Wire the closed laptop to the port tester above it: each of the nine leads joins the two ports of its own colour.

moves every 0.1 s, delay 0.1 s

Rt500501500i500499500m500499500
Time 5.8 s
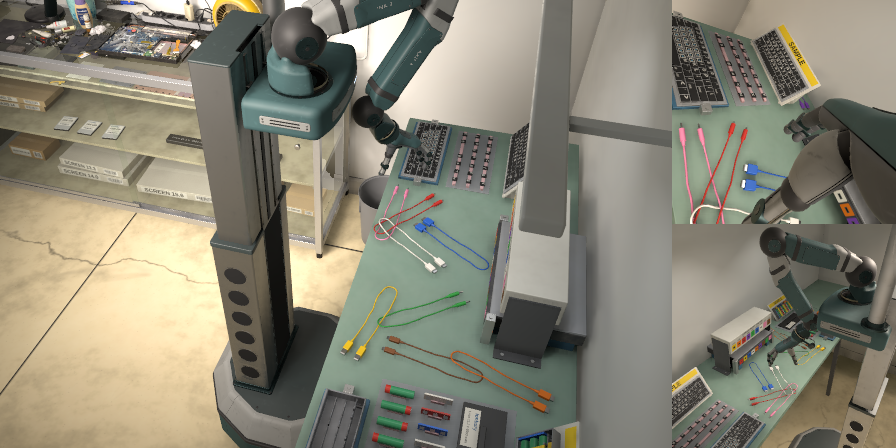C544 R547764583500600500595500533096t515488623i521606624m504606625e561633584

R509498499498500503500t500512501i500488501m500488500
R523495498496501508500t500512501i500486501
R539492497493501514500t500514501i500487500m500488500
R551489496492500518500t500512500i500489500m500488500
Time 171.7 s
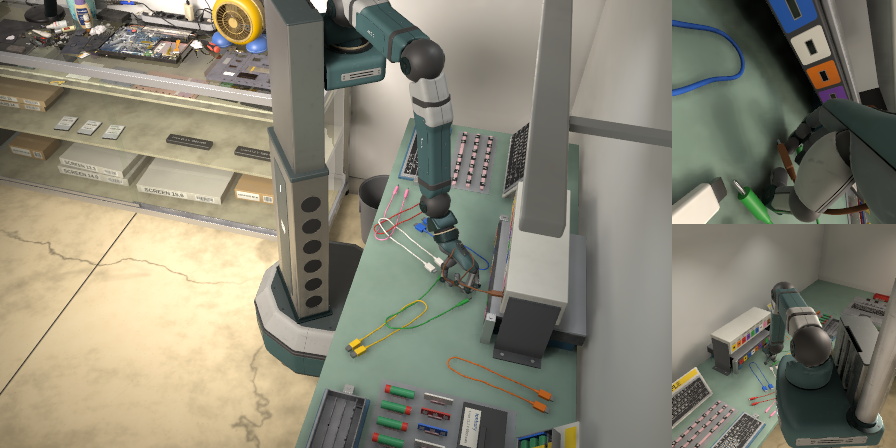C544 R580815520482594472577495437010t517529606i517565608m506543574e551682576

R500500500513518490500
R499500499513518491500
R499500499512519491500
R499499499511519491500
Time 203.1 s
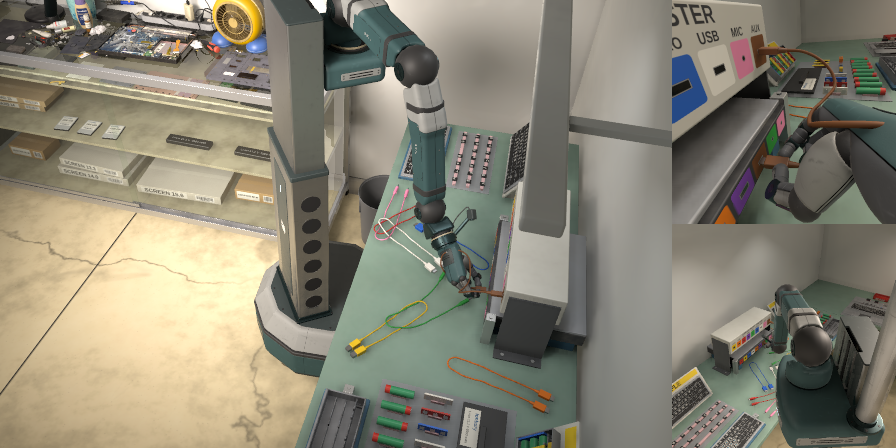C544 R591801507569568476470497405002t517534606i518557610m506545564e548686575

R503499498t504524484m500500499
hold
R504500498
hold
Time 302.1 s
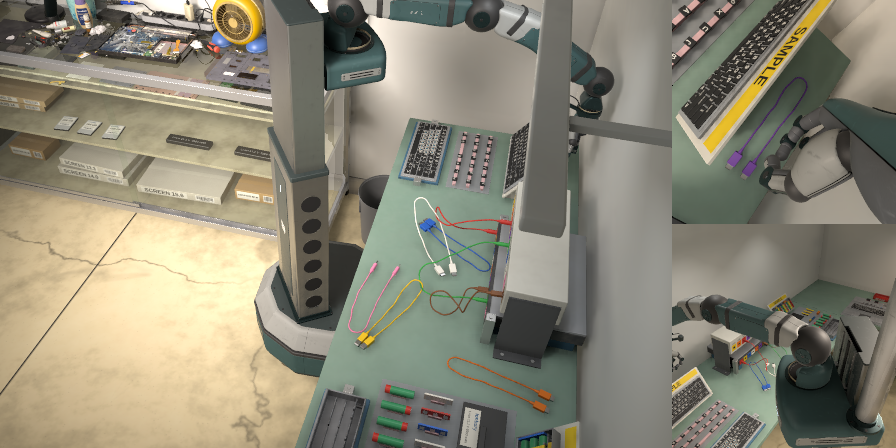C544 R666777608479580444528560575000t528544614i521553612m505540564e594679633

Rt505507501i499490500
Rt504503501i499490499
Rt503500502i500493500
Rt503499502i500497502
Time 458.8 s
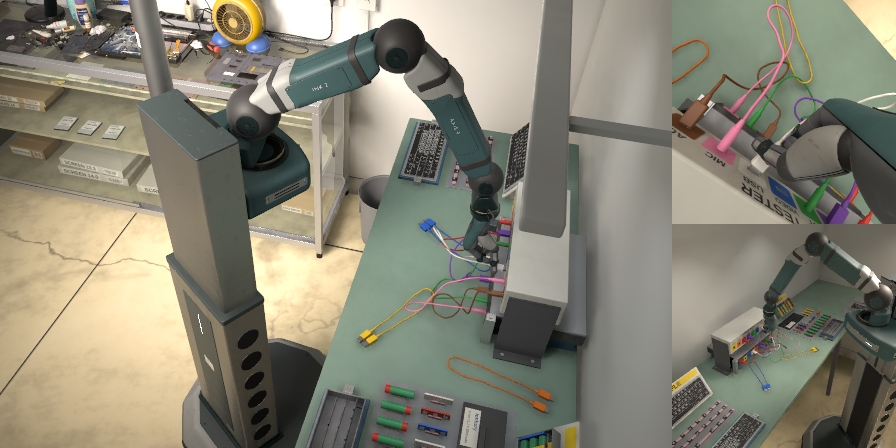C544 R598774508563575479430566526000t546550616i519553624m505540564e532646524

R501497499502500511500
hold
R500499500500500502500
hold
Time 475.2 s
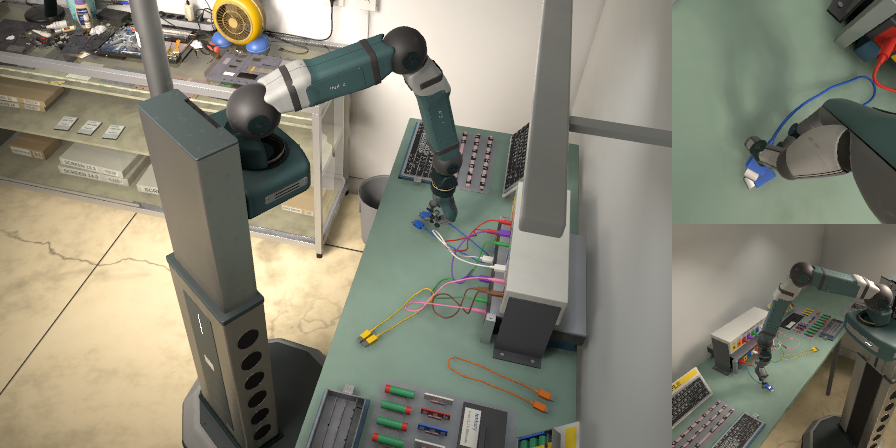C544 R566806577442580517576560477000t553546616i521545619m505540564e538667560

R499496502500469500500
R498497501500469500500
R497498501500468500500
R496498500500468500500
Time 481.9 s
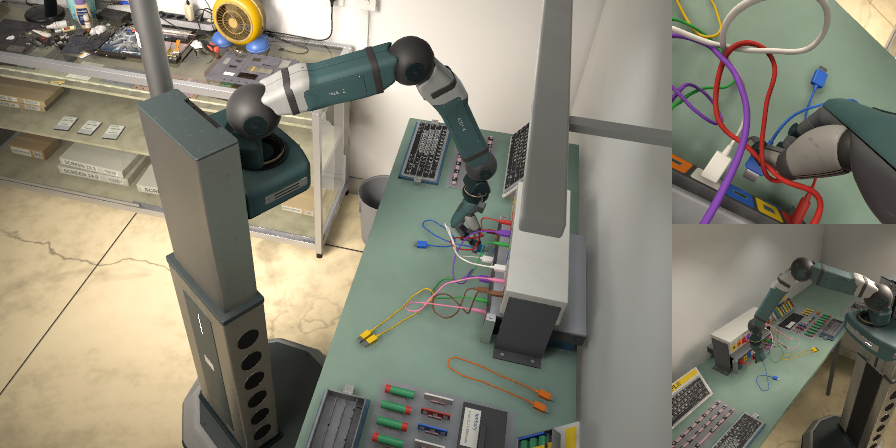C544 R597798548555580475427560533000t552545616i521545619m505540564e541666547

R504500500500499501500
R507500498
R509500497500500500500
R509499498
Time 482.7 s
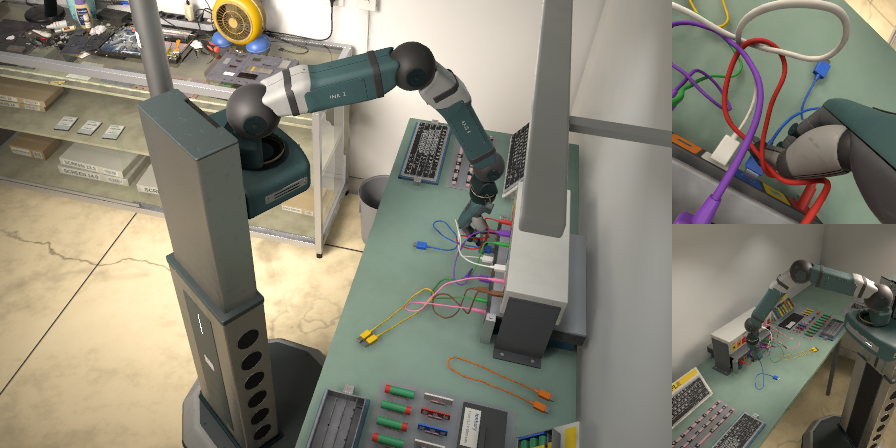C544 R601798547555580476427560532000t552546616i521545619m505540564e541669546

R506499499
R507499498
R508500498
R509500497
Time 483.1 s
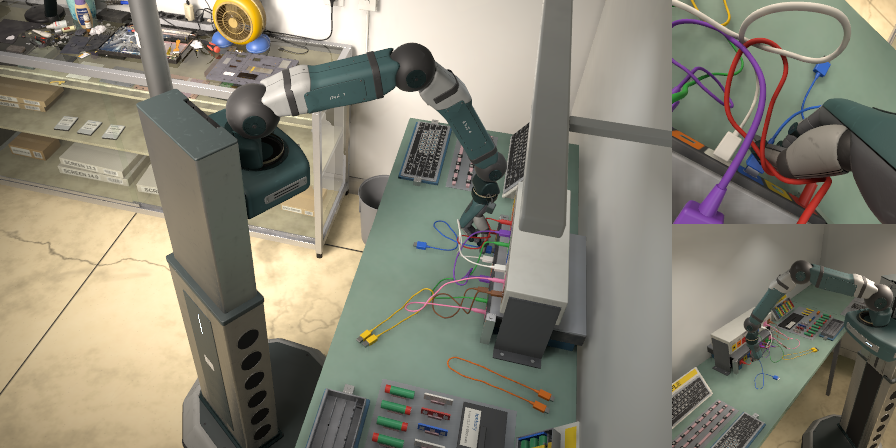C544 R602798547555580475427560533000t552548615i521547620m505540564e542670546

R510500497
R511501497
R513501496
R514501496
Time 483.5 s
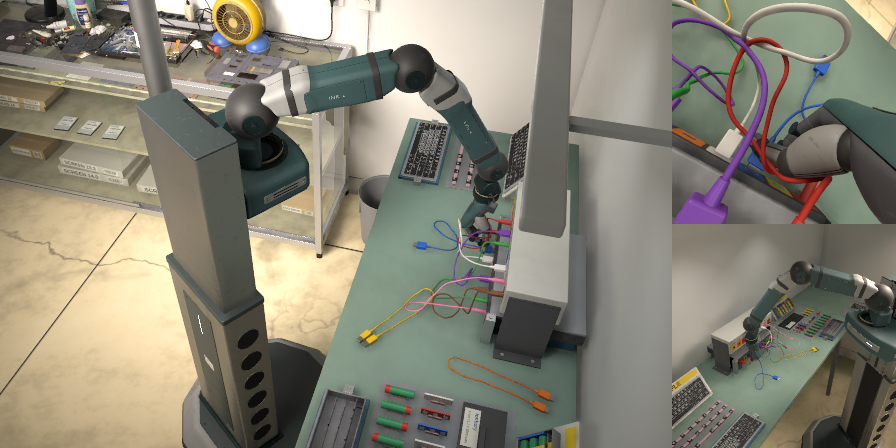C544 R603798546554580475427560533000t553551614i521549620m505540564e542671546

R514502496
R515502495
R516502495
hold
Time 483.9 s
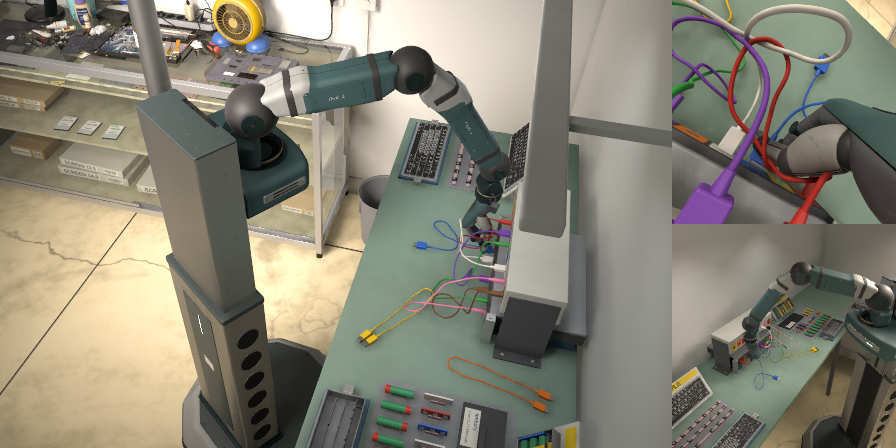C544 R604798546554580475427559533000t553553613i522550621m505540564e542671546

hold
hold
R515501497
R516501497
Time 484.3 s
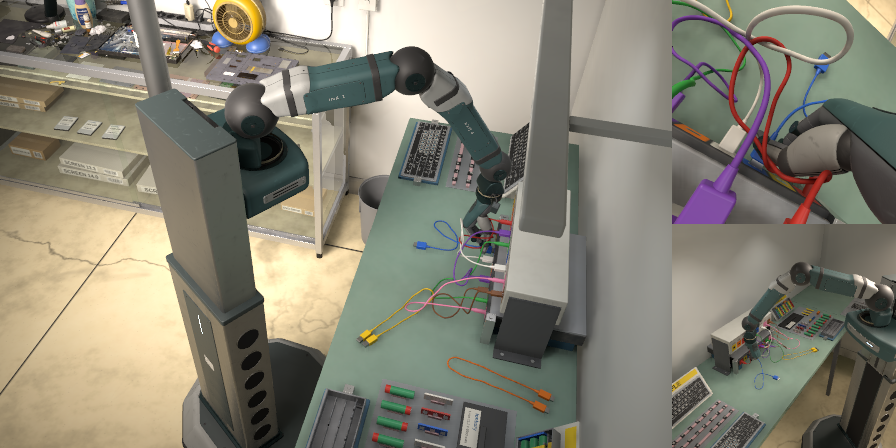C544 R604797546554580475427560533000t553553613i522551621m505540564e542672546

R515501496
R512500495
R510501495
R510503495
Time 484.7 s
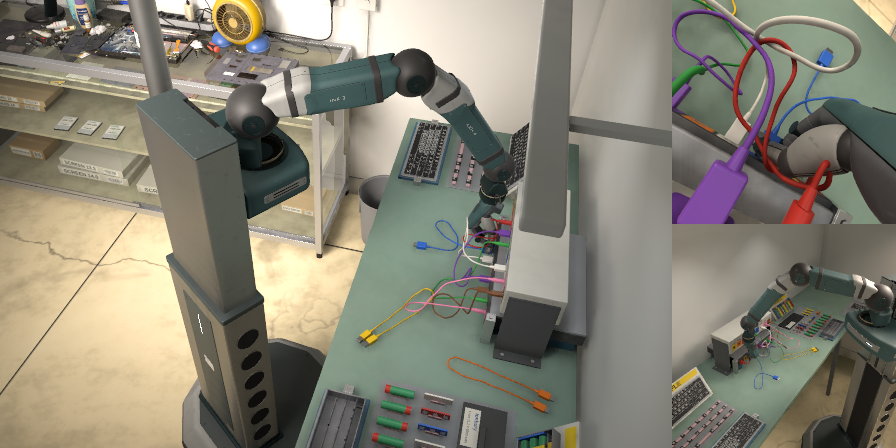C544 R606797545554580475427560533000t551551614i522551621m505540564e542672545

hold
R509503497
hold
hold
R510502498
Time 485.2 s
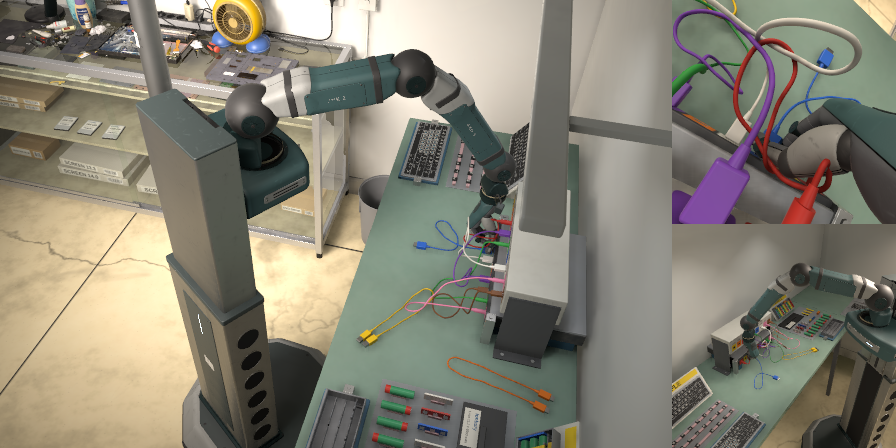C544 R606797545554580475427560533000t551552614i522551621m505540564e542673545

R511501498
R512501497
R512502495
R511504495
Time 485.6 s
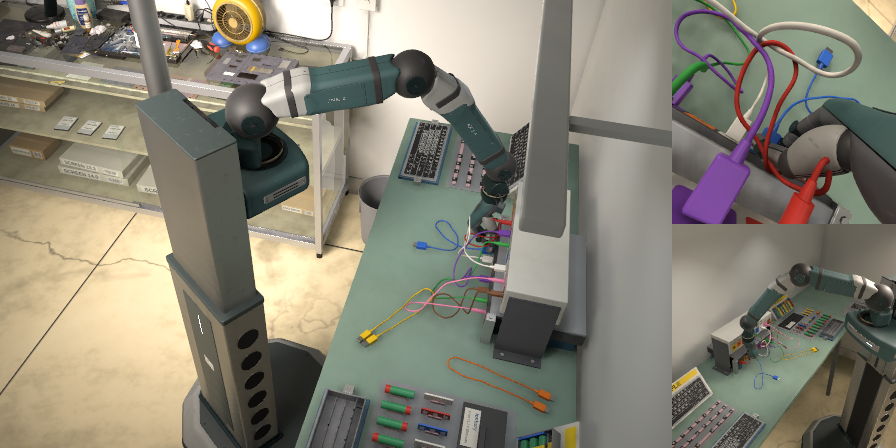C544 R607797545554580475427560533000t550551614i522553622m505540564e543673545

R512505494
R512505495
R512504496
hold
hold
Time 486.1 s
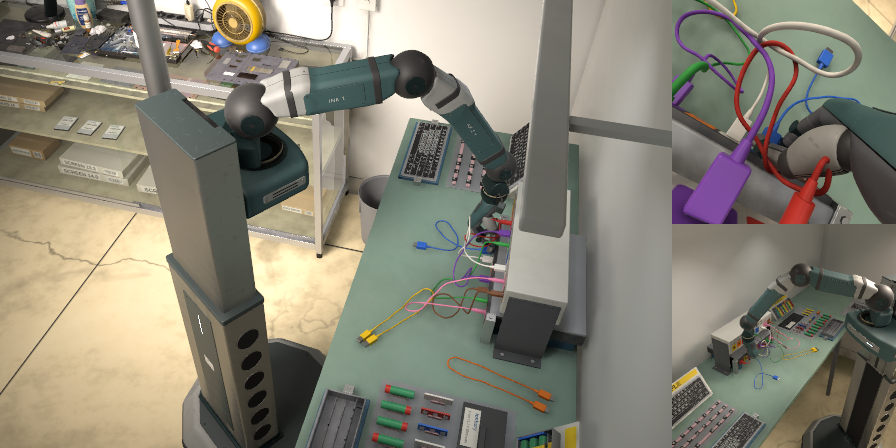C544 R607797545554580475427560533000t549551615i522553622m505540564e543673545

R510504497
R507504498
R504504499
R503503499
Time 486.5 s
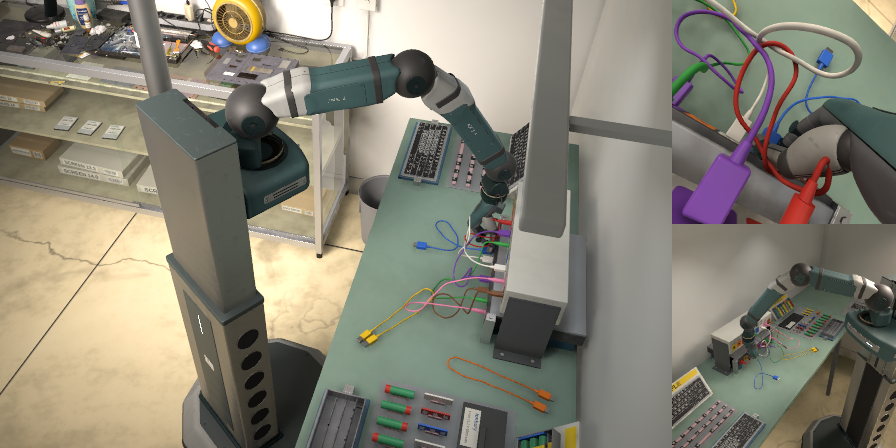C544 R607797545554580475427560533000t549550615i522551621m505540564e542672545

R503503499
Rt490499504
R504502499t490501503
Rt489502502
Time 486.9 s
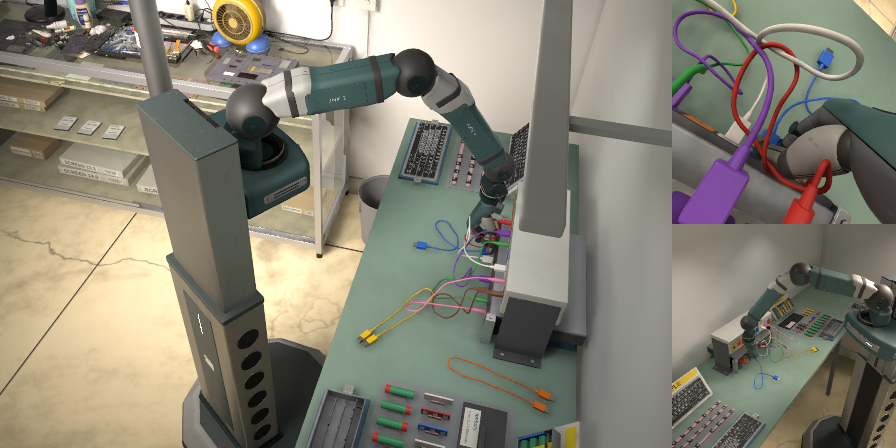C544 R606797545554580475427560533000t549550615i522550621m505540564e542672545

hold
Rt505490503i500499500
Rt508483504i500500501
Rt506479505i500499500
Rt509479502i500500499
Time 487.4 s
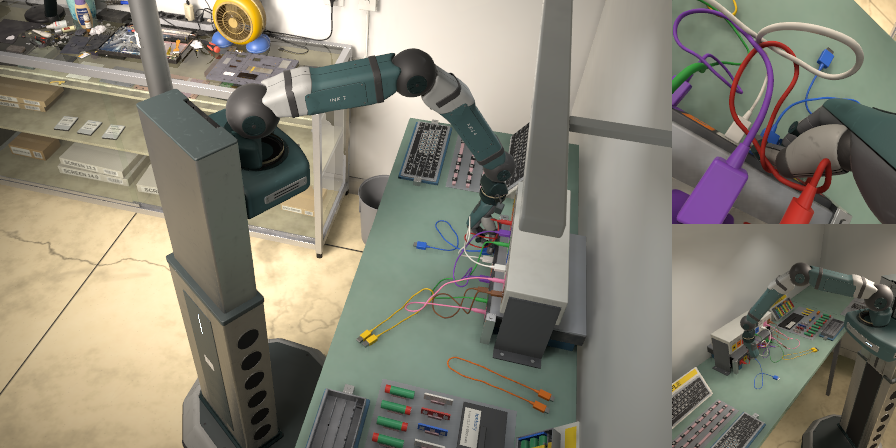C544 R606798546555580475427560533000t554545617i522550622m505540564e542672545

Rt512480500
Rt516482497i500501500
Rt516485495
Rt516490494
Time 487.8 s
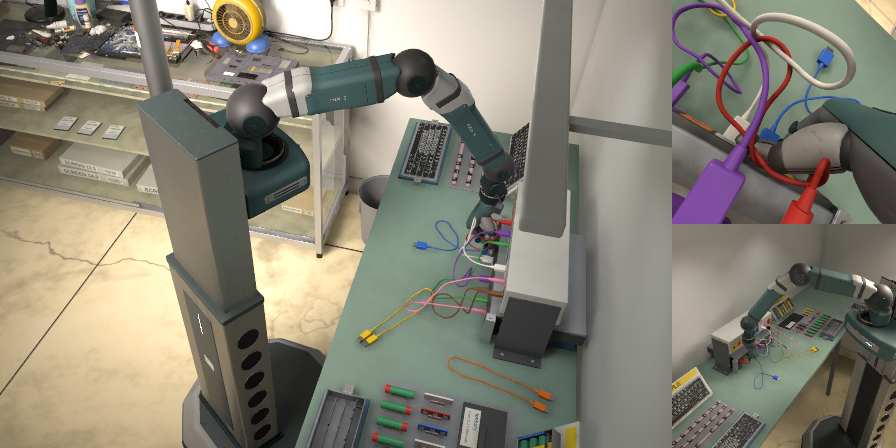C544 R606798546555580475427560533000t566540614i522550621m505540564e542673546

Rt514493493
Rt503498499i500499500
Rt499495501
hold
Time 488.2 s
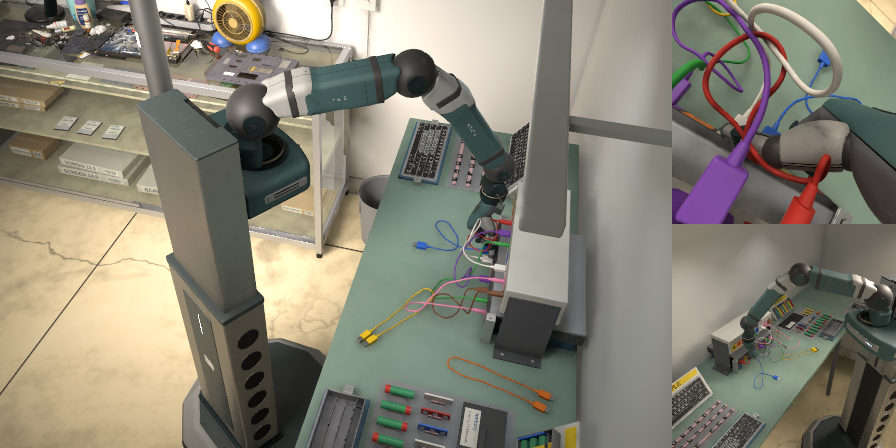C544 R607798546555580475427560533000t577534608i522551622m505540564e542672545

Rt500494501
R502500499t501493501i500499500
R500500501500498500500t501492501
R498500503500497500500
R495500504500496500500t501492501
R493500503500495500500t501493501
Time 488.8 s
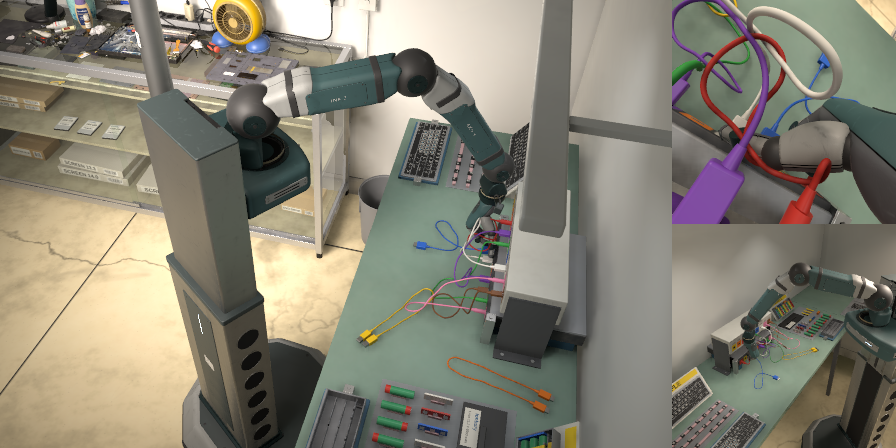C544 R606798547556580477426560531001t578530609i522550622m505540564e542671546

R492501503500495500500t501494500
R493501502500496500500
hold
Rt500499500
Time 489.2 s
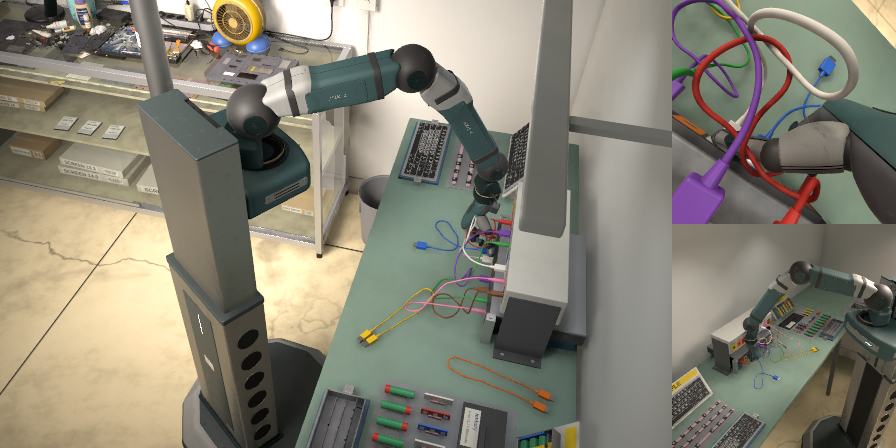C544 R603798548557580480425560527006t579524609i522551622m505540564e542670546

hold
R499500499
R497500499
R497500499
hold
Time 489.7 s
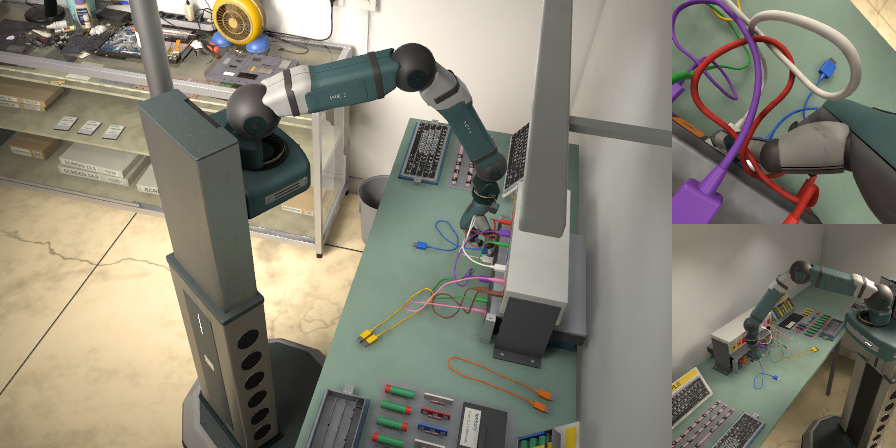C544 R602798547557580480425560527006t579524609i522551622m505540564e542669546

hold
Rt498494502i498495498
Rt487492506
Rt485504508
Rt484516506
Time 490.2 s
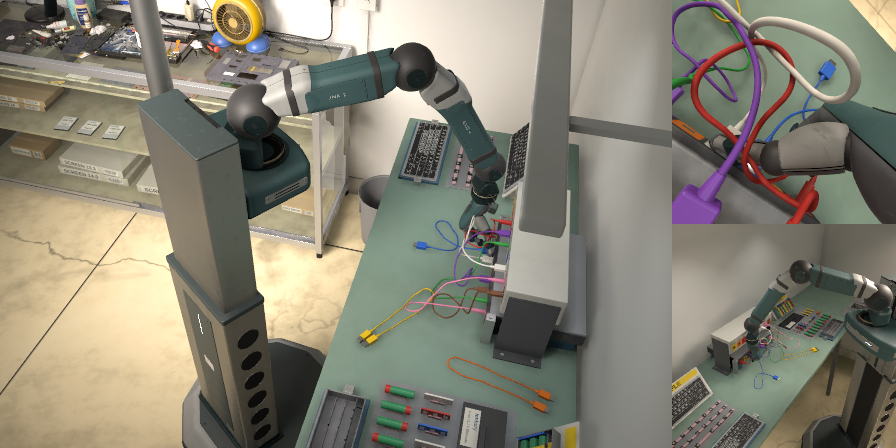C544 R602798547557580480425560527009t571519613i520546620m505540564e542669546

hold
Rt493517501
Rt498517499
Rt498517499
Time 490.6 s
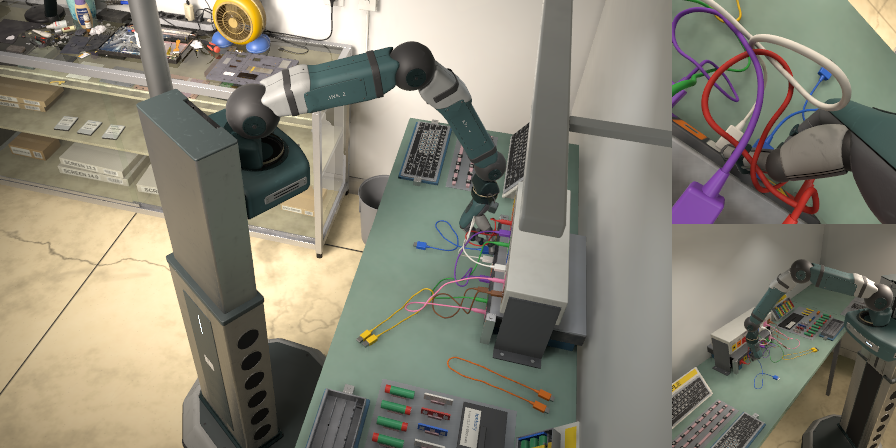C544 R602797547557580480425561527003t565524617i520546620m505540564e541668546

R499504500t498516498
Rt498516498
Rt499516497
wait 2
R496501499t499515497
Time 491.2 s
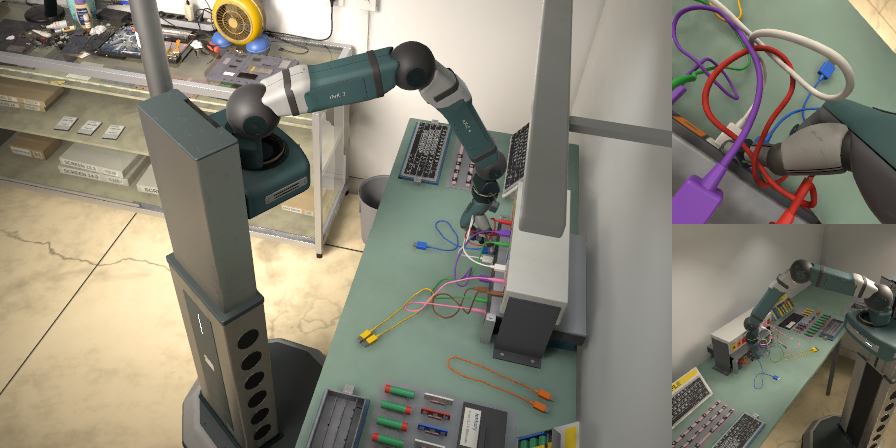C544 R603797547557580480425561526001t568526616i520546620m505540564e541669546

R495499500
R496496501t496506500
R494496502500500500500t495501502
R496497502t495500503
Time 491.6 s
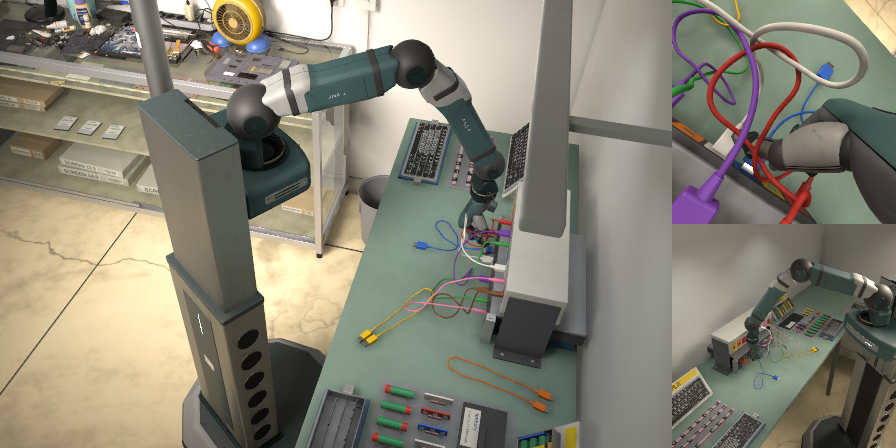C544 R601797547557580480425560527000t565541614i520546620m505540564e541666547

hold
hold
hold
Rt496505500
Rt497503500
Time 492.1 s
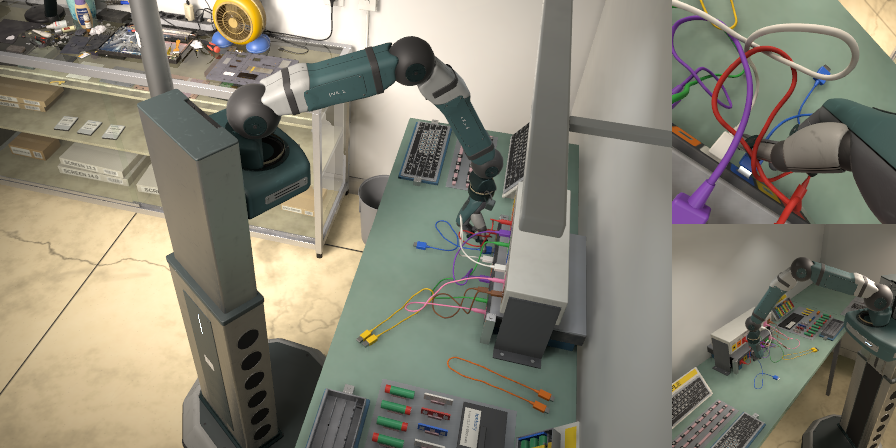C544 R600796548557580480425560526000t560542617i520546620m505540564e541666547

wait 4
Rt500501500
hold
hold
Rt500499500
Rt500499500
hold
hold
Rt500501500
hold
hold
Rt500499500
Rt500499500
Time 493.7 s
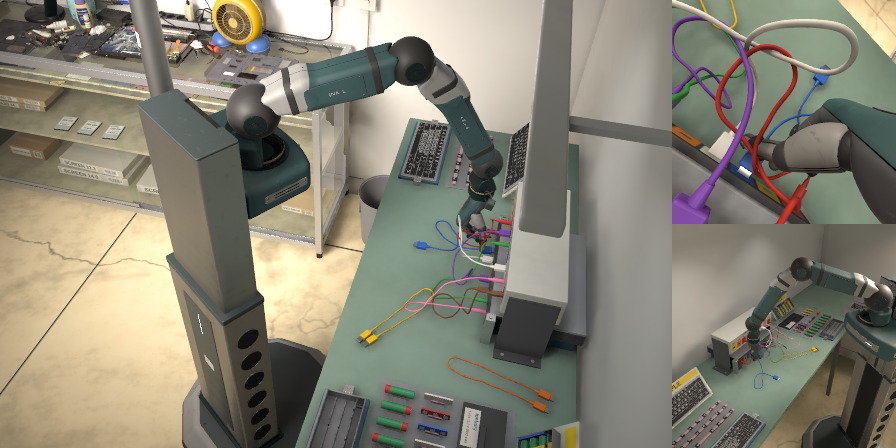C544 R600796548557580480425560526000t558544617i520546620m505540564e541666547

hold
hold
R500500499t497506498
R500501499
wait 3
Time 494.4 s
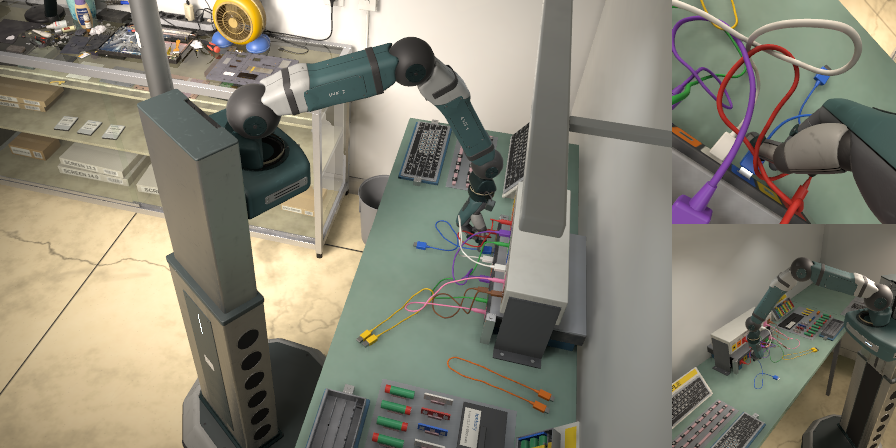C544 R600796548557580480425560526000t555549615i520546620m505540564e541666547

R502502500t500499500
R504504499
R505504498
R504504498
hold
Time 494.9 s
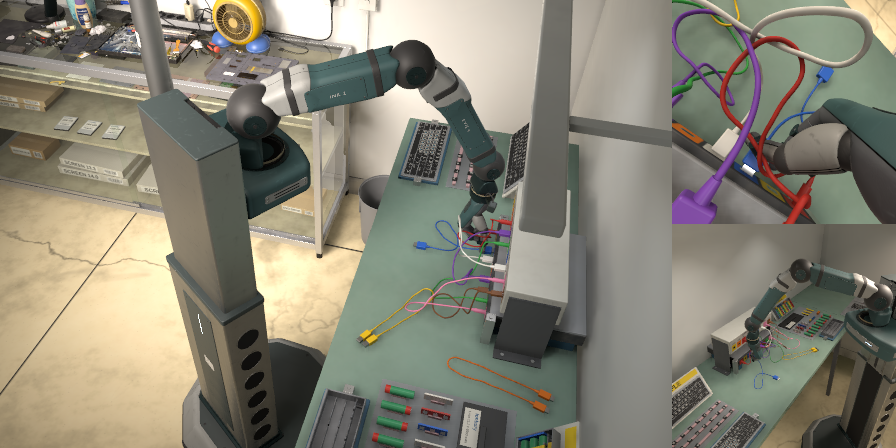C544 R602798547557580480425560526000t555548615i520546620m505540564e541669546

Rt500501500
hold
hold
Rt486505502
hold
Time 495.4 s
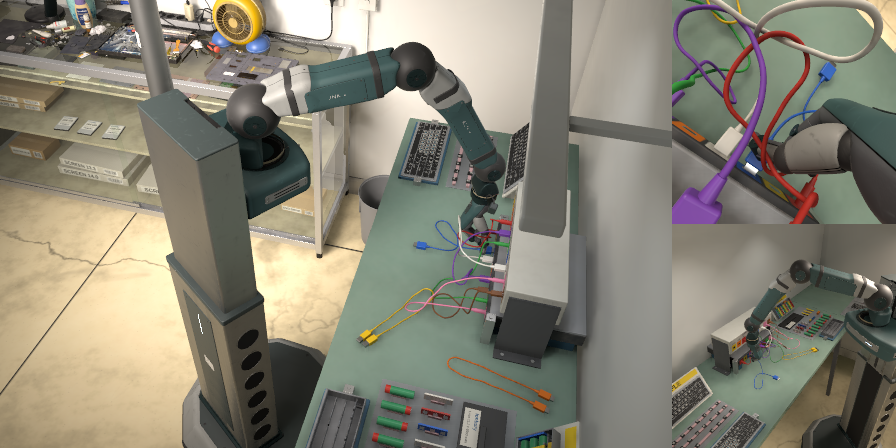C544 R602798547557580480425560526000t555549615i520546620m505540564e541669546

Rt487504502
Rt487503501
Rt487503500
Rt489502500
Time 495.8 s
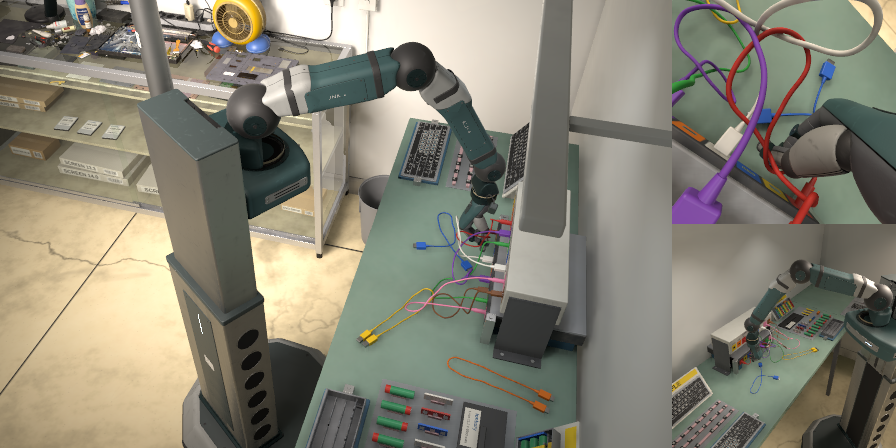C544 R602798547557580480425560526000t535554618i520546620m505540564e541669546

Rt493504498
Rt494505496
hold
hold
R495500502i501499500
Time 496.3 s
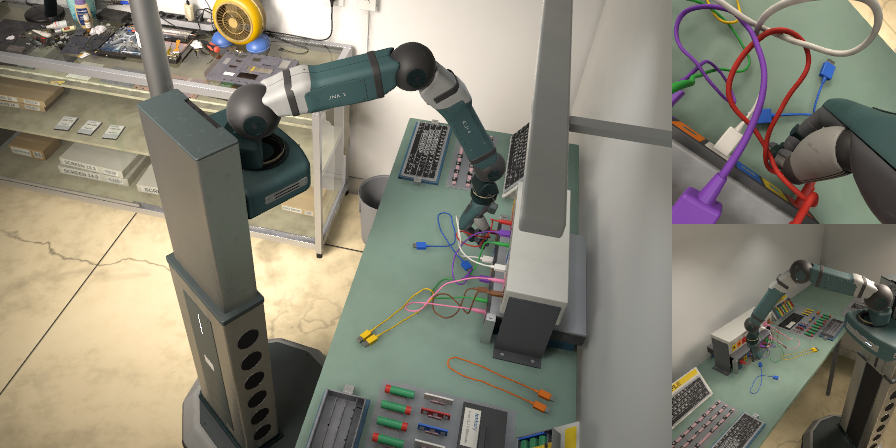C544 R602798547557580480425560526000t531556616i520546620m505540564e541669546

R489501505
R484504507500508500500
R483507508500517500500t495505498
R487509507500524500500
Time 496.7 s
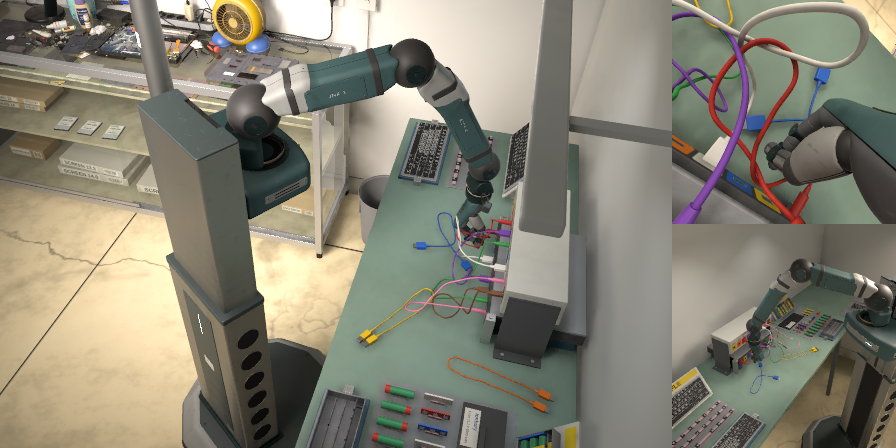C544 R596800549554580473429560535000t532555616i521546620m505540564e541667548

R491510505500529500500
R493510504500531500500
R494509504500530500500
R496507503500525500500
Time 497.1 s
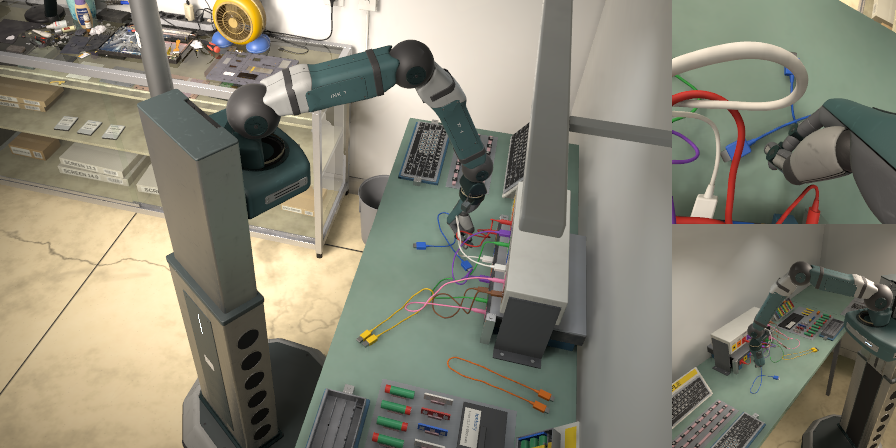C544 R592804550538580453450560562000t532555616i521546620m505540564e541671550

R497506502500520500500
R499504501500511500500
R500501501500504500500
hold
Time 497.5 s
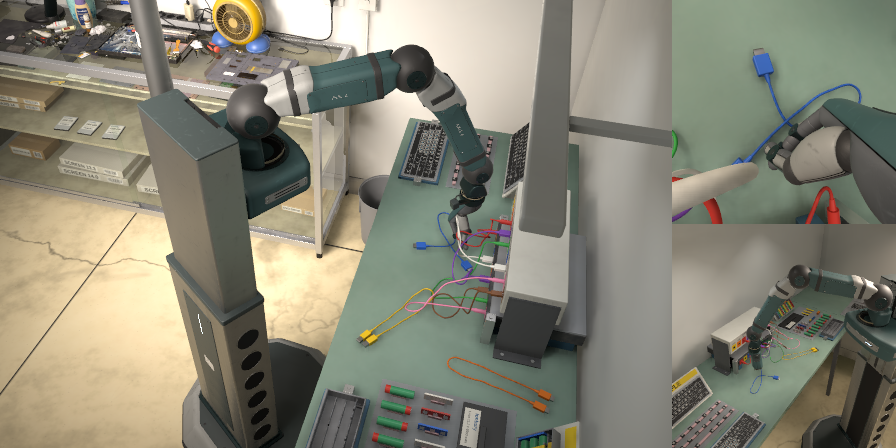C544 R591806551528580447463560571000t532556616i521546620m505540564e542673551

hold
Rt498492505
Rt507491504
hold
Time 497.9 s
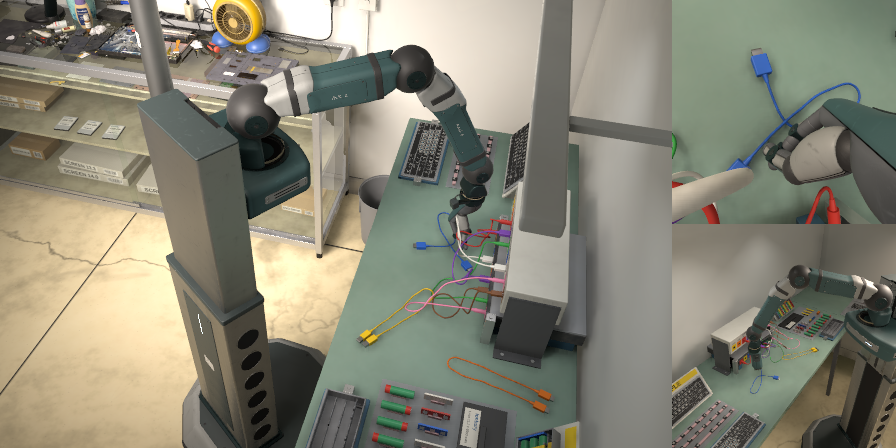C544 R591806551528580447463560571000t534551619i521545620m505540564e542673551

Rt508496501
Rt507499499
Rt508500498
Rt507500498
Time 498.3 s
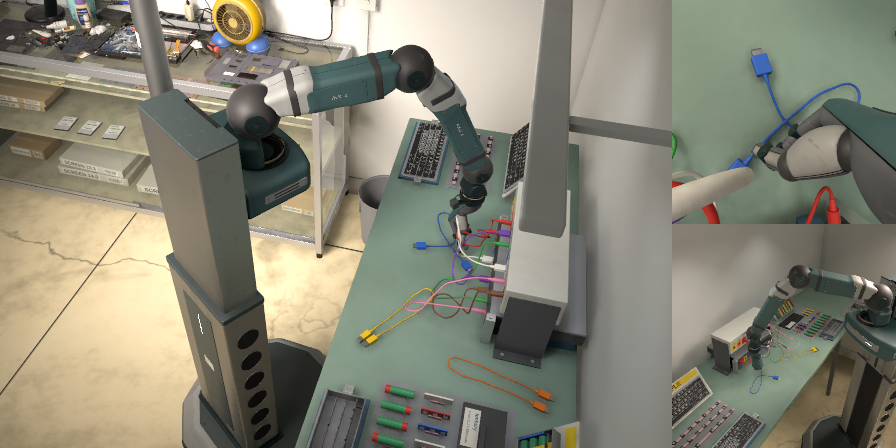C544 R591806551528580447463560571000t544547619i521545620m505540564e542673551

Rt507500498
Rt507500498
Rt507500497
Rt507501497
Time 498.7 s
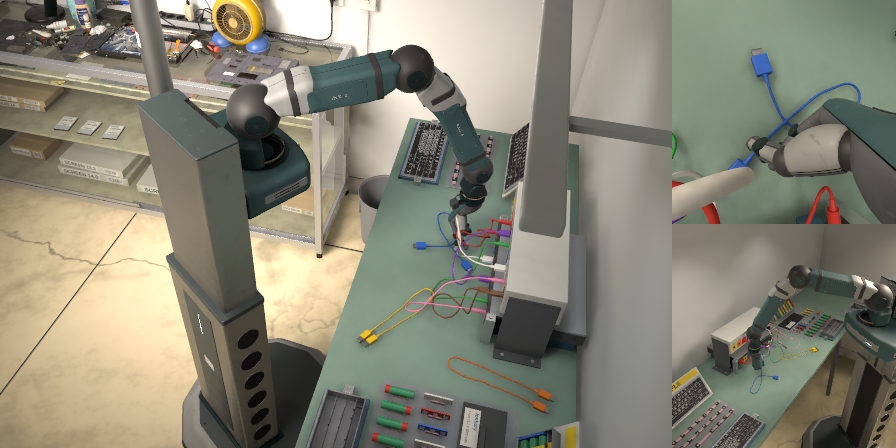C544 R591806551528580447463560571000t554547616i521545620m505540564e542673551

hold
Rt497500501
Rt501500500
hold
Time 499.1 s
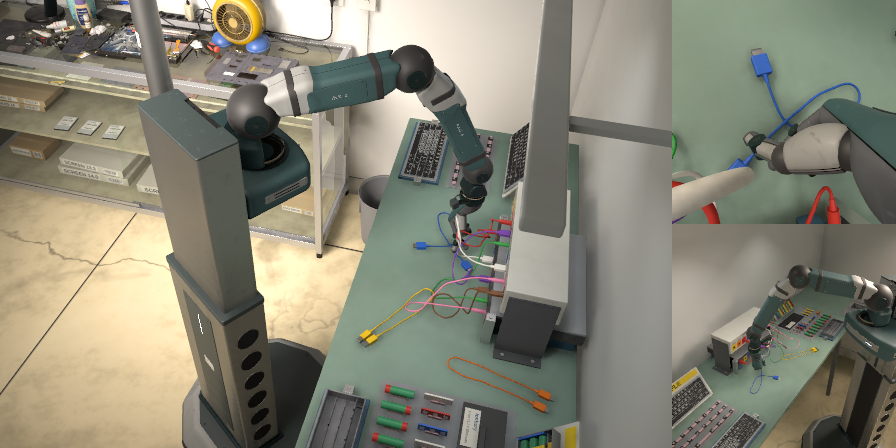C544 R591806551528580447463560571000t557548615i521545620m505540564e542673551

Rt503500499
hold
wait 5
R506503487500501500500
R511507476500503500500
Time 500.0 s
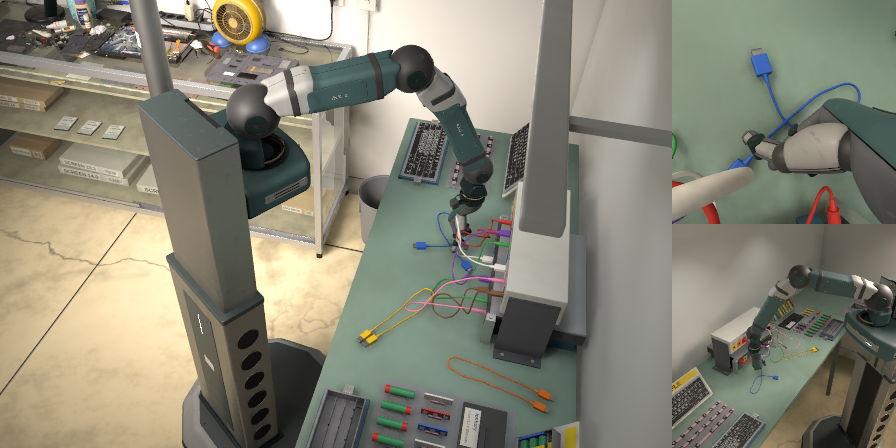C544 R592806549528580447463560571000t558548614i521545620m505540564e542674550

R510511479
R506513489500501500500
R502513497
R500510500t500499500
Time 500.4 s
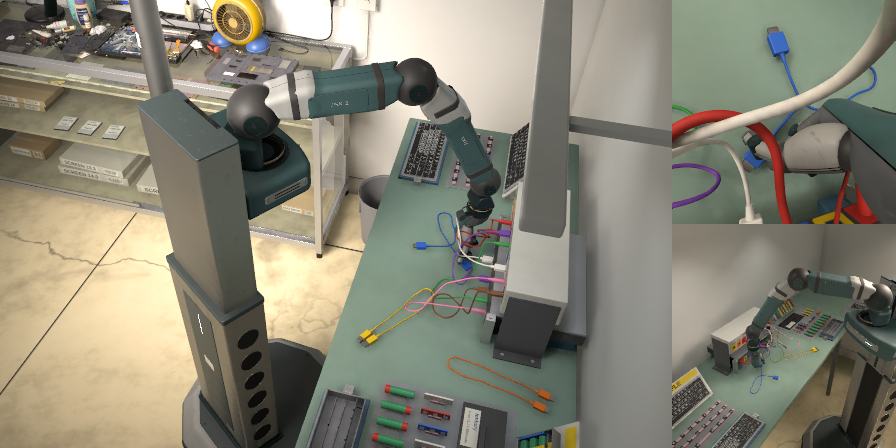C544 R595811543526580446465560572000t558548614i521545620m505540564e544680546

R499506500
hold
R500500500t500501500
hold
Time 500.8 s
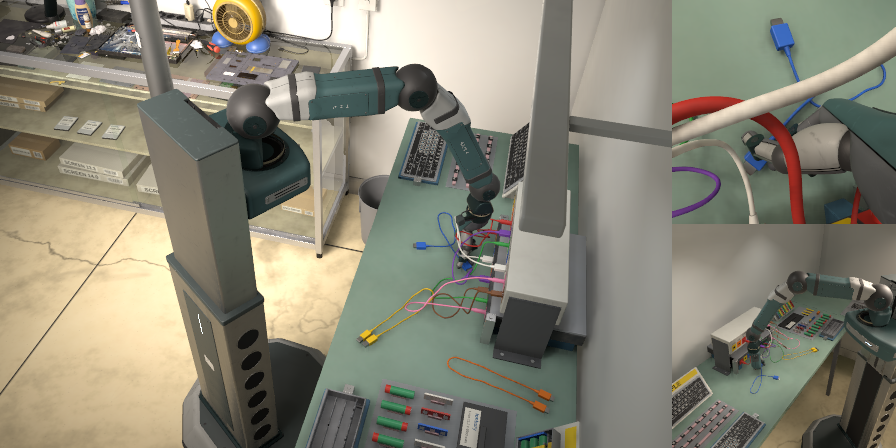C544 R595813543527580446465560572000t558547614i521545620m505540564e544681546

Rt488507502
Rt486506502
Rt486505502
Rt486503502i499500499
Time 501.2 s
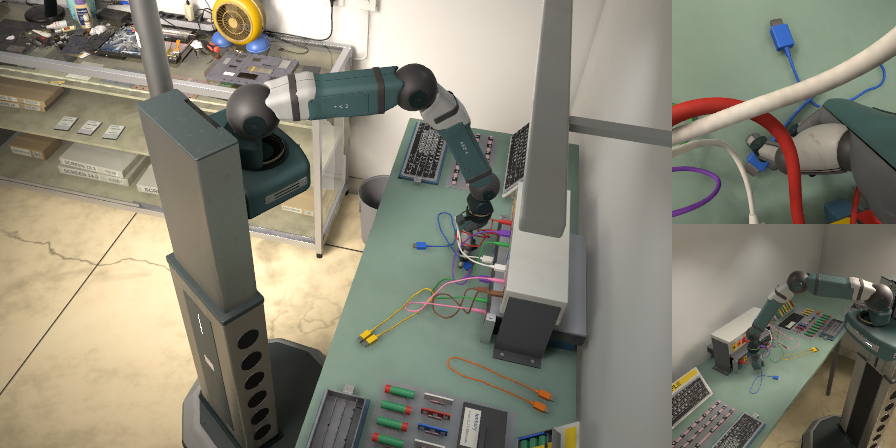C544 R594812543526580446465560572000t553548616i521545620m505540564e544681546

hold
Rt487503503
Rt487503503i501499500
Rt487502503
hold
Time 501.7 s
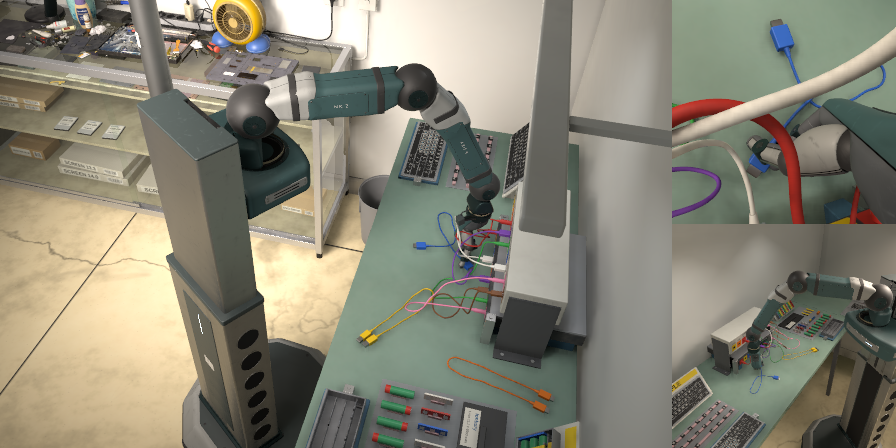C544 R595812543526580446465560572000t552548617i520546620m505540564e544681546

hold
hold
R500497500
R500493500500499500500
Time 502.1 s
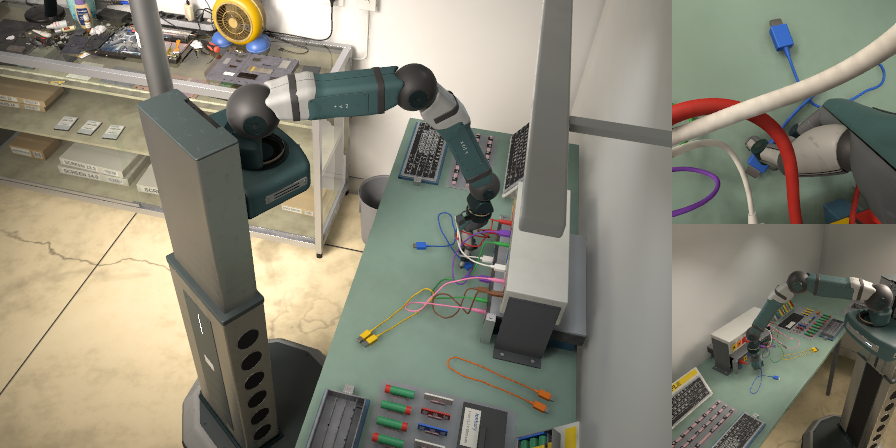C544 R594812543526580446465560572000t552547617i521546620m505540564e544681546

R497489503500491500500
R492487507500482500500
R489488510500474500500
R490489510500471500500
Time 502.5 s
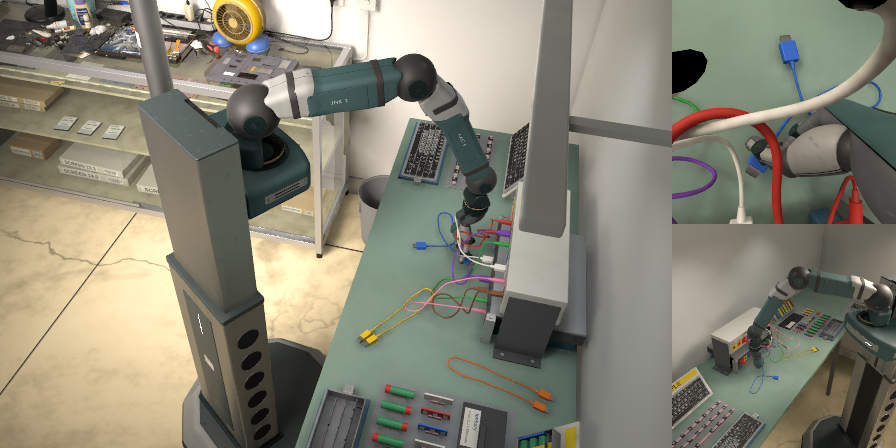C544 R592807546539580454449560562000t552547617i521546620m505540564e542674548

R494488508500470501500
R499487505500470501500
R507486500500475500500
R514486496500482500500
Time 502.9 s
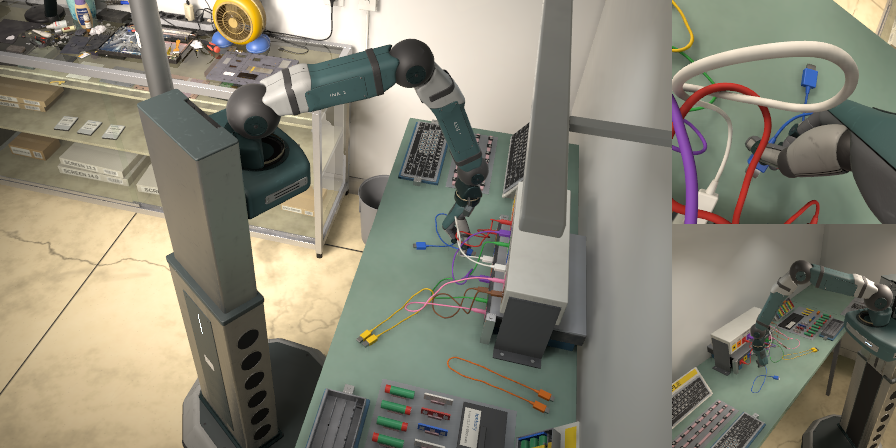C544 R592802549554580473428560535000t552547617i521546620m505540564e541667549

R515489495500491500500
R512492497
R507496499
hold
